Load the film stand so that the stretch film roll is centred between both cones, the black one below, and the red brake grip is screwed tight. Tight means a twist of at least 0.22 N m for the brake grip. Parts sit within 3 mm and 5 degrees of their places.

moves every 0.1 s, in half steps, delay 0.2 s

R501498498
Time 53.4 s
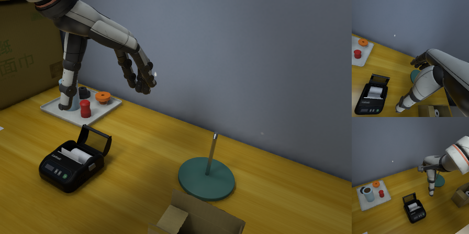C532 R469567378501600500573500568136t521485675i530648677m506649678r482650673l460647646e412473259

hold
Ri501500500m501500500r500485502l500497502
Ri503500500m502500500r501441491l502469509
Ri503500500m503500500r502417458l509424494
Rr503432425l510415454
Rr502471436l506448436
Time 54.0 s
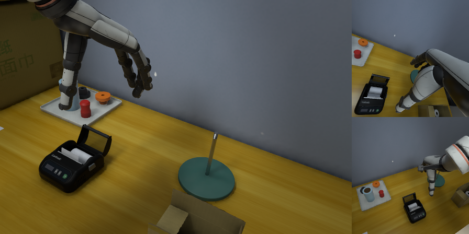C532 R469567378501600500573500568136t521485675i532648677m507649678r483605669l462624654e412473259

Rr501495468l501487452
Rr501500493l500502483
Ri501498501r501500497l501502492
R496500507500496500500t500506501i501491501m500494500
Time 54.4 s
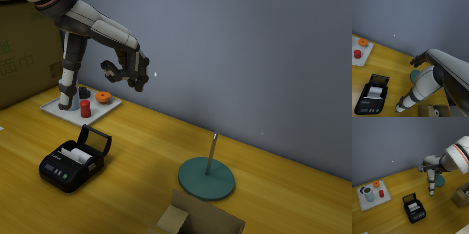C532 R469567378501600500573500568136t521484675i533648677m509649678r485557596l469554590e412473259

R490500522500488500500t500511502i500486501m500488500
R481502540500478500500t500511501i500489500m500488500
R475502555498468499500t500512500i500490499m500488500
R470504563499464497500t500510500i500489500m500488500
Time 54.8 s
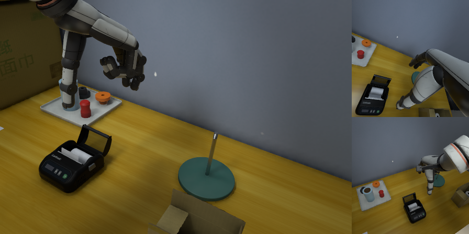C532 R468567382501600500568500573124t521493677i533636678m509640678r486557594l470555585e413473261

R468504567499462497500t500511500i500488500m500488500
R467504564499462497500t500511500i500487500m500488500
R466504566501462498500t500510500i500488500m500488500
R467504564501464498500t500510500i500488500m500488500
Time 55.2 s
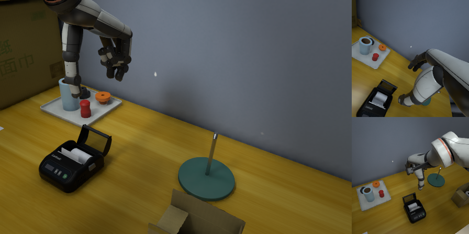C532 R461568396504600497546501589095t521507677i534621678m509625678r486557594l470555585e416473270

R469504565502464497500t500510500i500488500m500488500
R469506565504464498500t500510500i500495500m500488500
R467508564503462499500t500510500i500495500m500495500
R467508564503462499500t500504500i500499500m501500500
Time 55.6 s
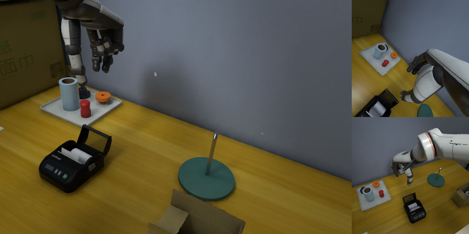C532 R455570410508600497520501598066t521520677i534606678m509609678r486557594l470555585e420473282

R467508564504462498500t500506499i500493499m500496499r499501499l500500499
R468508562504464498500t500501500i500499500m500497500r499500500l501500500
R467510564504464498500t500503500i500499500m500499500l501500500
R467512564505464499500t501513498i499495499m500495499r500500498l500500498
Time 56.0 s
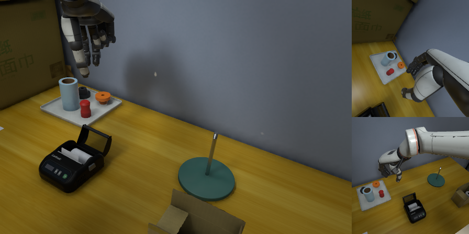C532 R448572425511599500492501600052t522528676i534601678m509603678r486557593l470556584e423476295

R467512564505462499500t500502500i500501500m500499500r500500501l500500501
R467514564505462499500r500500501l500500501
R468516562504464498500t499495501
R468518562504464498500m500501500
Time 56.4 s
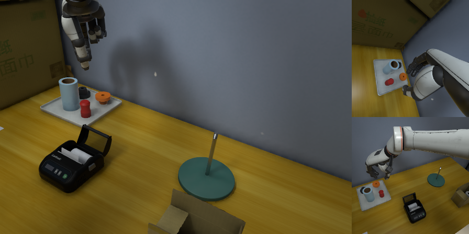C532 R441575440513599504464501593045t522534676i533600678m509600677r486557593l470555584e426482309

R467520564504462500500
R468526562504462500500
R470530563504464500500
R471536562504464500500
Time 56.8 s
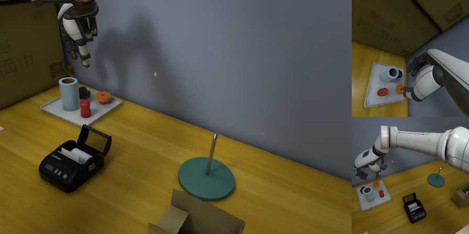C532 R434580454514599509440501580050t521531677i534602678m509602678r486557594l470555585e428492324

R473542558503466502500
R473554554503470502500
R478574545502474501500
R482584534502480501500
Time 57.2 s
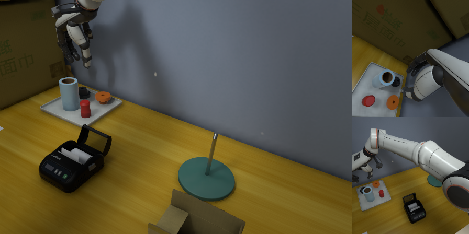C532 R428589468511599513421501562050t521531677i534602678m509602678r486557594l470555585e430509340

R493574517
R498548503503498502500
R501518498
hold
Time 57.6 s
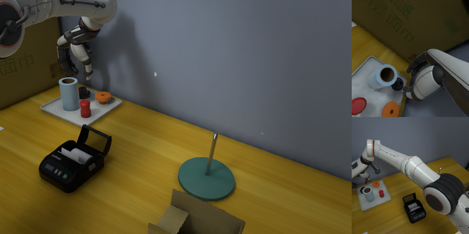C532 R425605474510599514415501552050t521531677i534602678m509602678r486557594l470555585e431528351

hold
R499498497
hold
hold
R499496495
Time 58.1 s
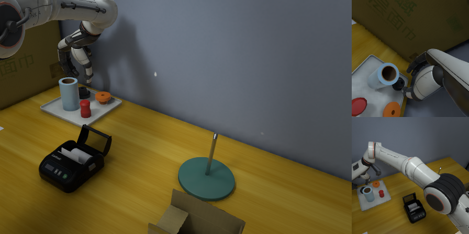C532 R425607474509598515415500552050t521531677i534602678m509602678r486557594l470555585e431528351

hold
hold
hold
R505516496
R508536495
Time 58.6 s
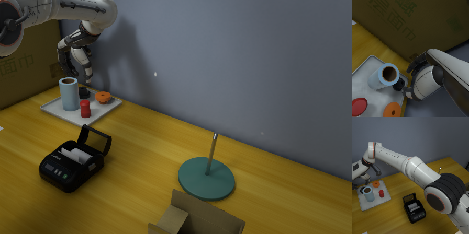C532 R425607474509598515415500552050t521531677i534602678m509602678r486557594l470555585e431527350

R508546495
R502538497t500503500i500498500m500498500
R499526497t500505500i500496500m500496500
R499516497i500496500m500496500
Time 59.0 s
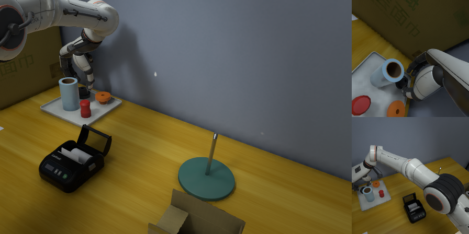C532 R426613474509598515415500552050t521531677i534602678m509602678r486557594l470555585e432529351

R499506497t500503500i500499500m500499500l501500499
Rt501510498i500496499m500496499r500501497l501500497
Rt500501500i500499500m500499500r500501500l501500500
Rt500506499i500496500m500496500r500500498l500500498
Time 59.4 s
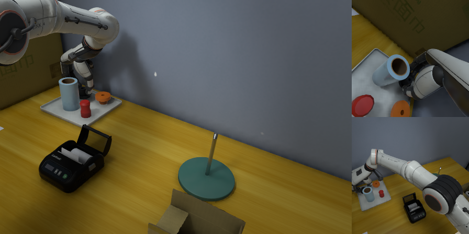C532 R426618473509598515415500552041t521536677i534598678m509598678r486557594l470555585e432531352

Rt499500501m500497501r500500502l500500501
Rt500507500i500492500m500492500l500500501
Rt500501500i500496500m500497500
Rt501510497i499495499m500495498r500500498l501500498
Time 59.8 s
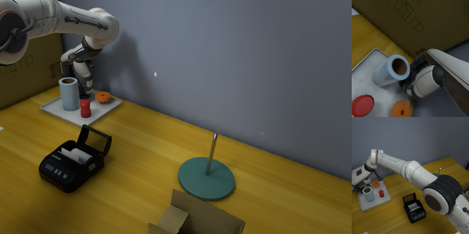C532 R426618473509598515415500552031t522542676i534595678m509594678r486557592l470556583e432531352

Rt502521493i499491497m499491496r500500496l501500496
Rt503529491i498487496m499487495r500500496
Rt502526491r500500496l501501496
Rt502526492i498486496m500486495r500500496l501501496
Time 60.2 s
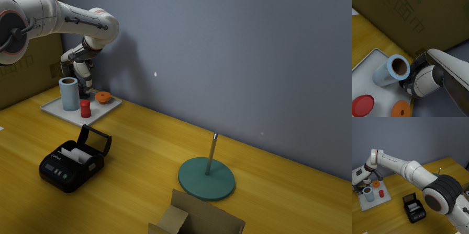C532 R426618474509598515415500552024t522546675i533591678m509590677r486557591l470556582e432531352

Rt502525491r500501496
Rm500486494r500501496l500501497
R502496497t502526491r500501496l500501497
R502482497
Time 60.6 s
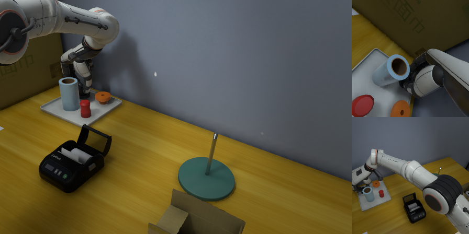C532 R426618474509598515415500552022t522547675i534590678m509590678r486557586l470557578e432531352

R499462497r499501497l500501497
R499428497
R501402494r499502498l500501498
R513392487500502500500
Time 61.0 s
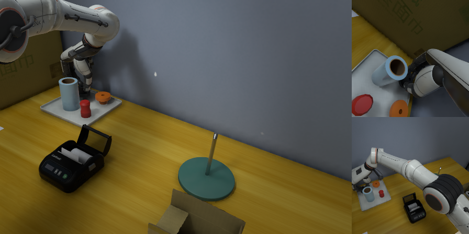C532 R426614474509598515415500552022t522547675i534590678m509590678r486558582l470558574e432529351

R527398474498506499500
R545414459497512501500r500502499
R560430445499516502500
R570446437500520500500
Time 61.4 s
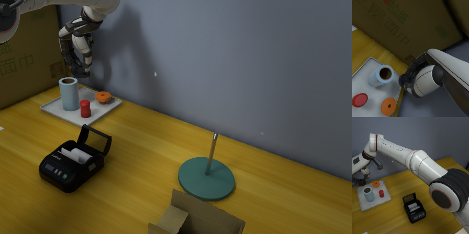C532 R429593471510598515416500554022t522547675i534590678m509590678r485560580l469559572e432520347

R574456432498522499500
R576466431498522499500
R578472430498520499500
R578478430498520499500
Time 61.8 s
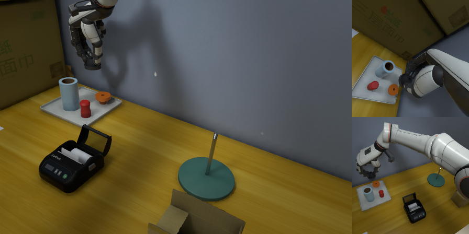C532 R443581459511598514424499565022t522547675i534590678m509590678r486561580l469559572e435502333

R580480431497522501500
R581484429497522501500
R580486431498522499500
R582488428497522498500
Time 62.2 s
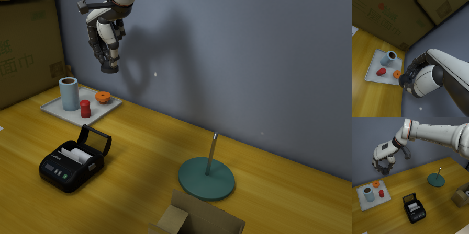C532 R460576444513598512436499577022t521547675i534590678m509590678r486561580l469559572e438491320

R582488428497522498500
R582490428498522499500
R582492428498522499500
R581494429498522499500
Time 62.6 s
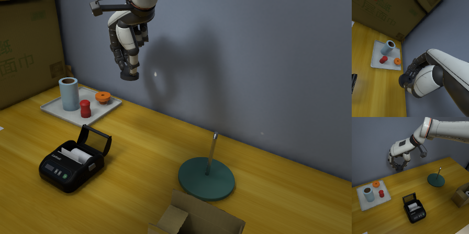C532 R478574428514599509449499586022t521547675i534590678m509590678r486561580l469559572e439485309

R583496430498524499500
R583496430498522499500
R581498429497522498500
R582498428497522498500
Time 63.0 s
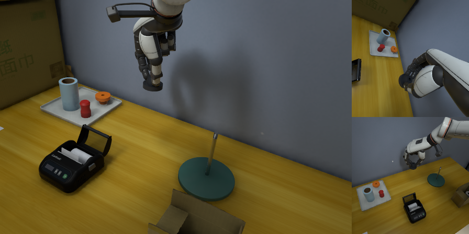C532 R496573413516599507465499594022t521547675i534590678m509590678r486561580l469559572e440482300

R581500429498522499500
R583502430498522499500
R576504433498522499500
R562506446498518499500
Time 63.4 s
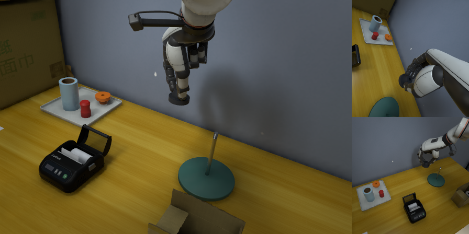C532 R513573398516599504481499598022t521547675i534590678m509590678r486561580l469559572e442480295

R545506459499512497500
R524506479499506497500
hold
hold
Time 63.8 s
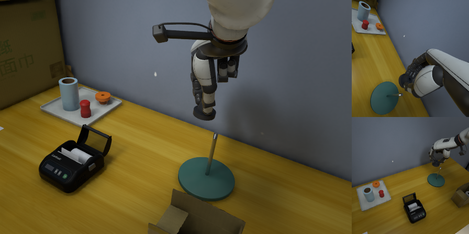C532 R527574386517599502494499600022t521547675i534590678m509590678r486561580l469559572e445480291

R498496499498500499500
hold
R498498499
hold
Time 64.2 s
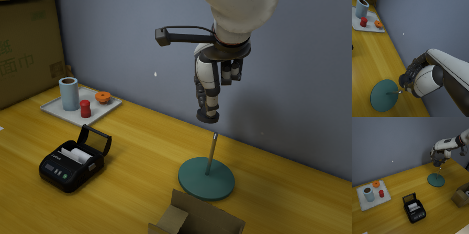C532 R528575385517599501495500600022t521547675i534590678m509590678r486561580l469559572e445480291

hold
R498498499
hold
R498498499t503525491i497485495m499485493
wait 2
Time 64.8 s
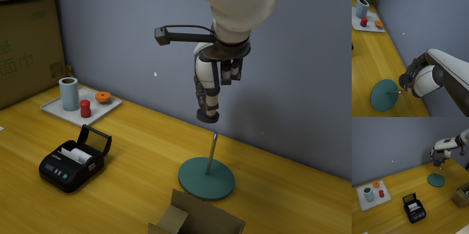C532 R528575385517599501495500600022t521547675i534590678m509590678r486561580l469559572e445480292

R510504483
R524510468
R526512464
R522512471
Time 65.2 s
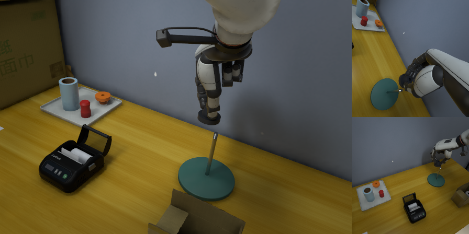C532 R529576383517598501495500600022t522547675i533590678m508589677r486561580l469559572e445480291

R514512480
R506512490
R500510496
R498510499
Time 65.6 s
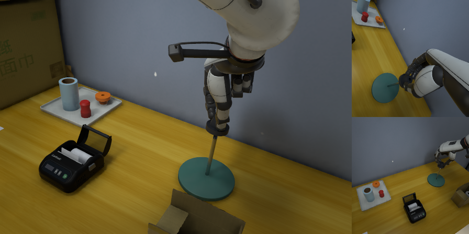C532 R534579378517599501495500600022t522547675i533590678m508589677r486561580l469559572e448481290

R498510499
R498508499
hold
hold
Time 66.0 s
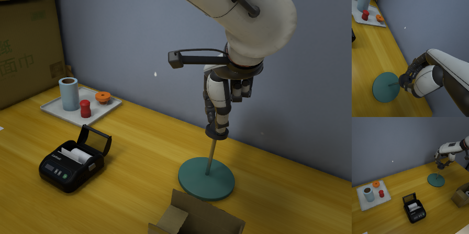C532 R534581378517599501495500600022t522547675i533590678m508589677r486561580l469559572e448481291

R499498497
hold
Rt502525491m500486494
hold
R498504499
R498516499
R498528499
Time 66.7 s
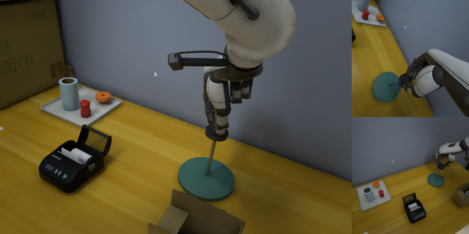C532 R534582378517599501495500600022t522547675i533590678m508589677r486561580l469559572e448481291

R501534498
R501540498501500498500
R501554498
R500566500
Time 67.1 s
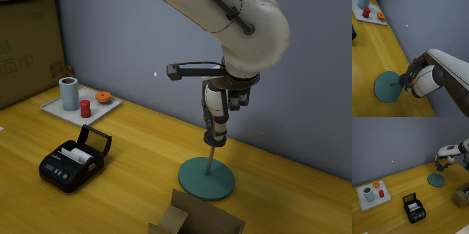C532 R533587378517599501495500600022t522546676i533590677m508589677r486561580l469559572e450482292

R500568500
R501568498t500526491m500488495
R503566499
R503556499
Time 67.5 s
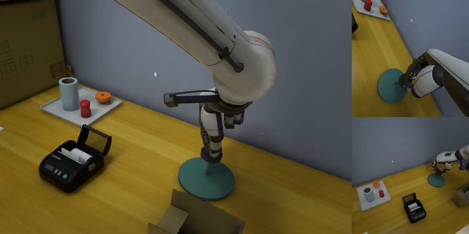C532 R533600378517599501495500600022t522546676i533590677m508589677r486561580l469559572e454485295

R500540500
R500526500
R502518501
R503508499
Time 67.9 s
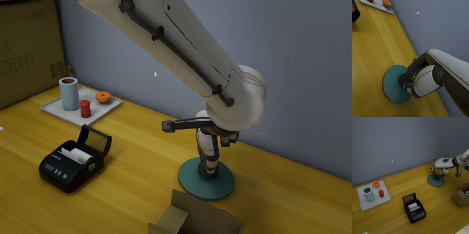C532 R533612378517599500495500600022t522546676i533589677m508588677r486561580l469559572e458488298

hold
hold
Rt500514496i499493498m500494498
Rt500501500i500499500m500499500
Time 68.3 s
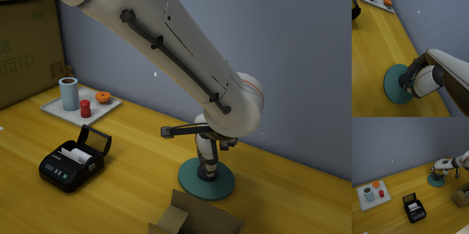C532 R533614378518598501495500600022t522546676i533589677m508588677r486561580l469559572e459489298

Rt500499500i500501500m500501500
R501506498t500499500i500502500m500502500
Rt500499500i500503500m500503500
R501504498t500498499i500504500m500503500
Rt500497499i500506500m500503500
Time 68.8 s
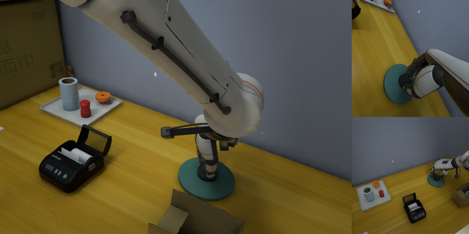C532 R533614378518598501495500600026t522543676i534590677m508589677r486561580l469559572e459489298

Rt500497500i499507501
hold
Ri500501501m500501501r500499502l500499502
R498486499t500493501i501508501m500508501r500500505l501496504
